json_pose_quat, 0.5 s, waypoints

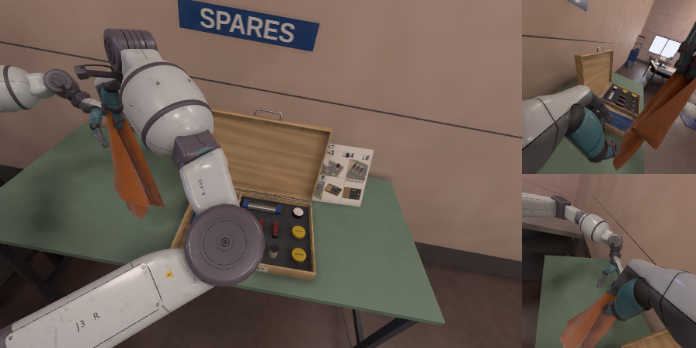R 629 60 517, -8 3 -100, 27 96 0, 0, tips 20 51 154, 30 63 155, 8 61 154. L 679 206 352, -40 -62 -68, -86 50 5, 40, tips 21 -28 153, 30 -88 154, 6 -88 155. Base. Camera 296 -562 928, 67 31 -67, 52 -84 13
{"right": {"position": [0.629, 0.060, 0.517], "rotation": [0.041, -0.136, -0.990, -0.008], "gripper": 0.000, "thumb": [0.020, 0.051, 0.154], "index": [0.030, 0.063, 0.155], "middle": [0.008, 0.061, 0.154]}, "left": {"position": [0.679, 0.206, 0.352], "rotation": [0.358, 0.466, -0.789, 0.181], "gripper": 0.040, "thumb": [0.021, -0.028, 0.153], "index": [0.030, -0.088, 0.154], "middle": [0.006, -0.088, 0.155]}, "base": [0.000, 0.000, 0.000]}

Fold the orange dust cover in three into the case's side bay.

{"right": {"position": [0.626, 0.060, 0.518], "rotation": [0.042, -0.083, -0.996, -0.002], "thumb": [0.027, 0.092, 0.134], "index": [0.028, 0.036, 0.142], "middle": [0.007, 0.048, 0.148]}, "left": {"position": [0.678, 0.182, 0.346], "rotation": [0.395, 0.407, -0.800, 0.196], "thumb": [0.022, -0.027, 0.153], "index": [0.030, -0.088, 0.155]}}
